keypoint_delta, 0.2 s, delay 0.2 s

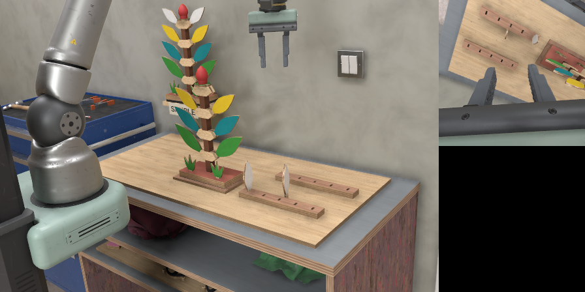R 116 214 1181, -1 100 -4, -99 -1 16, 42. Base. Camera 593, -3 33 94, 100 8 0

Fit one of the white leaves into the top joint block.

R512595486500500498504500517 B500500500
